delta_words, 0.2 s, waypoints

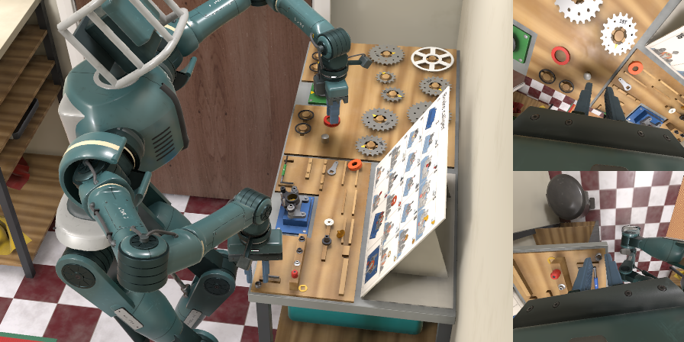R -68 1387 1205, 0 100 0, -100 0 1, 23. L 121 1316 1657, -1 100 0, 16 0 -99, 24. Base. Camera 1428, -3 67 74, 100 5 0

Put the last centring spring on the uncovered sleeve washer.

R down 13 near 1 tipaway 0 L right 0
